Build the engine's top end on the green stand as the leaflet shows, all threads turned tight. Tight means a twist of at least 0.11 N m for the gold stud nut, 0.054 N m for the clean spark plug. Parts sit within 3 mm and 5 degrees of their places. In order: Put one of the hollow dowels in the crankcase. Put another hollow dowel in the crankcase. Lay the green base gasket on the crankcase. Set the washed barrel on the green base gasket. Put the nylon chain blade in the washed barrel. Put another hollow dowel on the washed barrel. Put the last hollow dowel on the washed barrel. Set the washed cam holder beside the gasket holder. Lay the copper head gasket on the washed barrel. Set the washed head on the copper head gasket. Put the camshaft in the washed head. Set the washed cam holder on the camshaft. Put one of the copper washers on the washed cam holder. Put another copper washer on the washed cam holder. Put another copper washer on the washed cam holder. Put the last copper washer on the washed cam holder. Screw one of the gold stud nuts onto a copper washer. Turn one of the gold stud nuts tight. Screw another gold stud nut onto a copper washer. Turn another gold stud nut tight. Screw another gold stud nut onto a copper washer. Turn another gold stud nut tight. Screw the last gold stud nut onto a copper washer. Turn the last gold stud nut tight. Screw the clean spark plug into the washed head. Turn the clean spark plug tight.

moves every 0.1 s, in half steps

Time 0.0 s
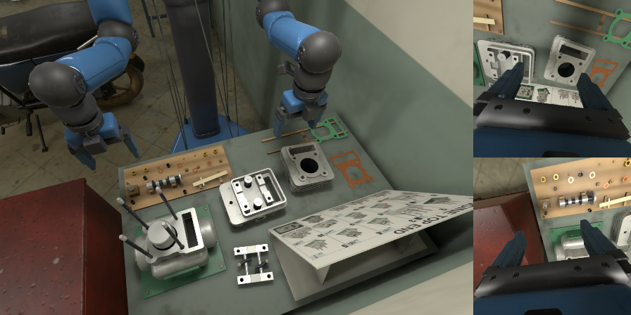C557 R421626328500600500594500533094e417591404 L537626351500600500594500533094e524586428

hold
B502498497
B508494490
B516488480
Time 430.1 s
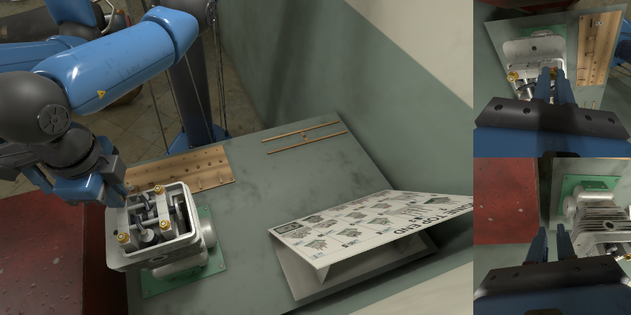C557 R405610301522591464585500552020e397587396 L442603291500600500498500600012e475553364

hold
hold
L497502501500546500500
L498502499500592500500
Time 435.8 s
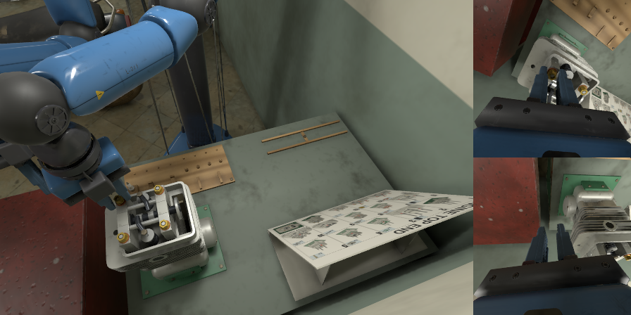C557 R405610301522591464585500552020e397587396 L442603291500600500578500563019e475553364

L500500500500396500500
L500498500499396502500
L500498500499394502500
L502500501500402500500
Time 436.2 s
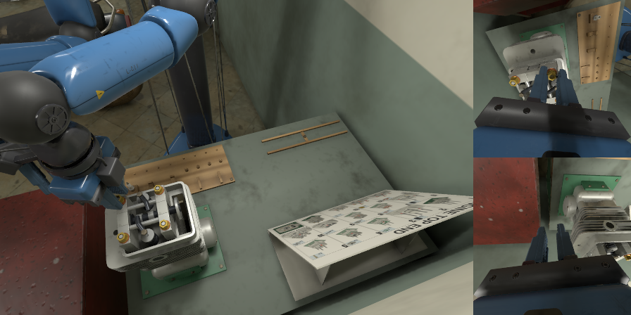C557 R405610301522591464585500552020e397587396 L442603291500600500499500600019e475553364

L500500500500440500500
L500498500500480500500
hold
hold
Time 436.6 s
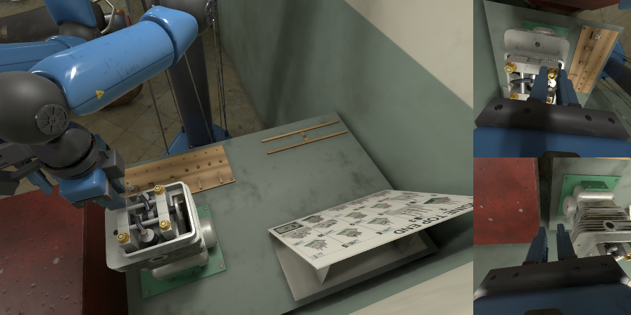C557 R405610301522591464585500552020e397587396 L442603291500600500472500596019e475553364

L499500502500500500489
hold
hold
hold
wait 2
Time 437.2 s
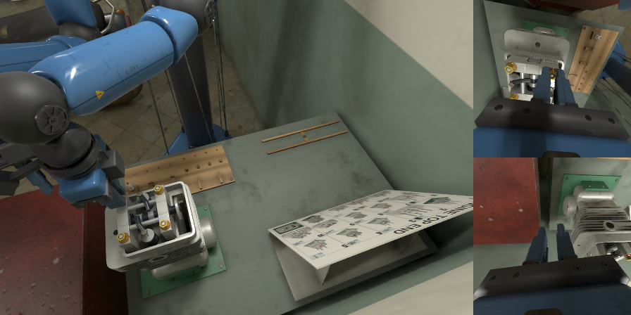C557 R405610301522591464585500552020e397587396 L442603291500600500472500596012e475553364

L499500502500508500495
L499500502500544500500
L499500502500584500500
L499500502500602500500
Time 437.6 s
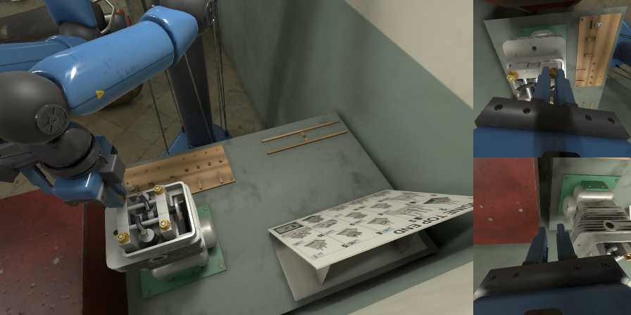C557 R405610301522591464585500552020e397587396 L442603291500600500505500600012e475553364

L500500500500606500500
L500500500500606500500
L500500500500604500500
L500500500500604500500
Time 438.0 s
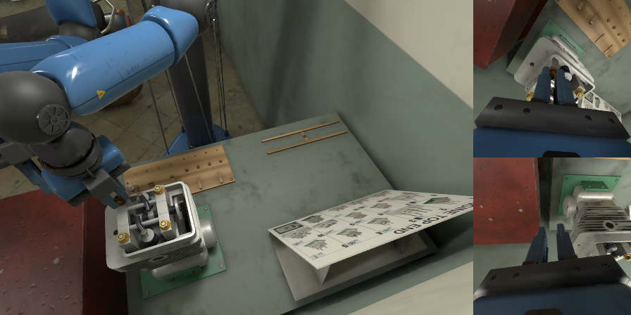C557 R405610301522591464585500552020e397587396 L442603291500600500576500565012e475553364

L500500500500604500500
L500500500500606500500
L498500499498606499500
L498500499498604499500
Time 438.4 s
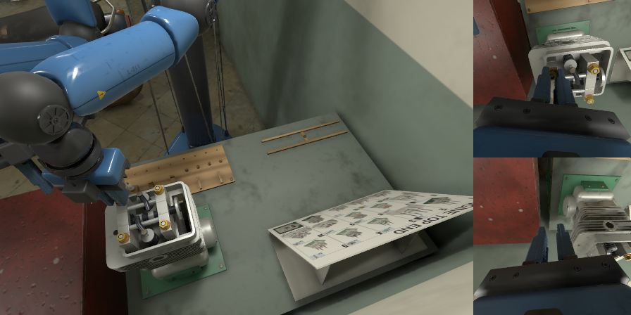C557 R405610301522591464585500552020e397587396 L442603291500600500600500500012e475553364

L498500499500604500500
L498500499500606500500
L498500499498606499500
L498500499498604499500
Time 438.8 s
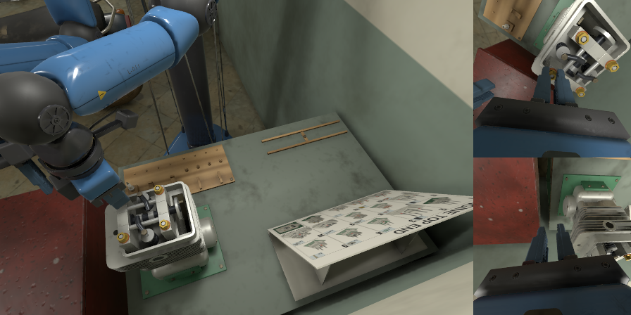C557 R405610301522591464585500552020e397587396 L442603291500600500562500421012e475553364

L496500498500604500500
L496500500500606500500
L496500500498606499500
L496500500500604500500
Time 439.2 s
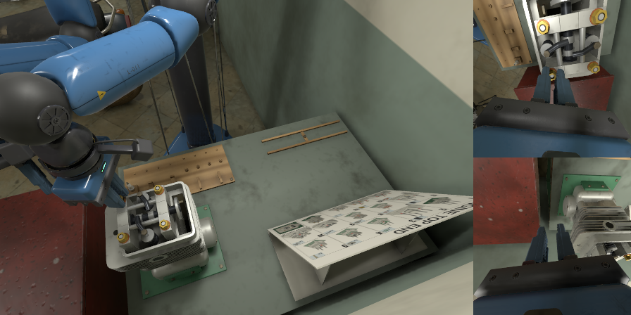C557 R405610301522591464585500552020e397587396 L442603291500600500486500401012e475553364

R497500501 L497500501500606500500
L497500501500606500500
L497500503500604500500
L497500503500604500500
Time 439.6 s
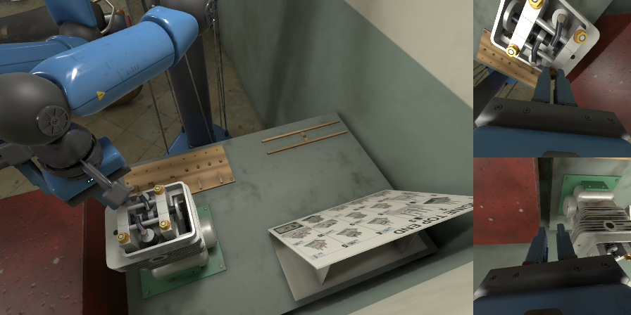C557 R405610301522591464585500552020e397587396 L442603291500600500425500434012e475553364

L497500503500606500500
L497500503500606500500
L497500503500598500500
L498500504500560500500
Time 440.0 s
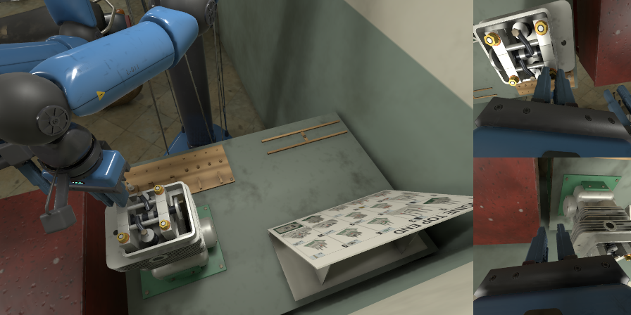C557 R405610301522591464585500552020e397587396 L442603291500600499401500516012e475553364

L498500504500520500500
hold
hold
L498500504502500501510
L498500504502500501507
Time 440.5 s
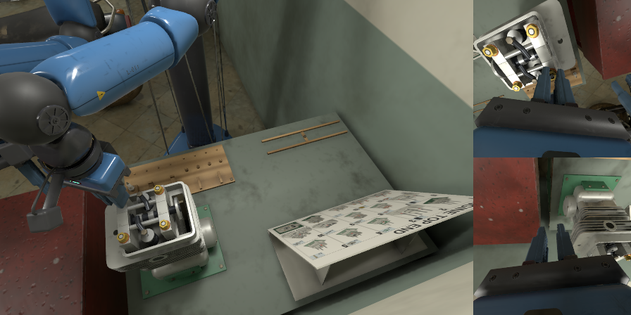C557 R405610301522591464585500552020e397587396 L442603291500600500403500525012e475553364

hold
hold
hold
hold
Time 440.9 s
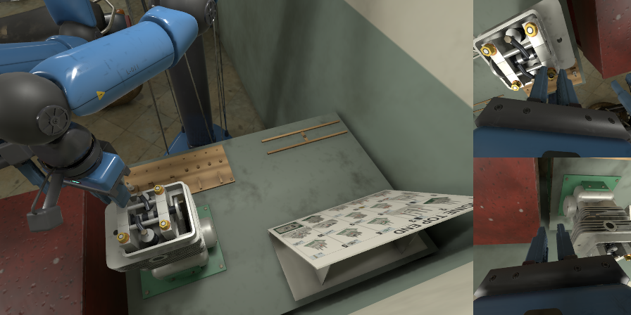C557 R405610301522591464585500552020e397587396 L441603291500600500403500525019e475553364

L501500498500476500500
L501500498500432500500
L500498500500404500500
L499498502500396500500
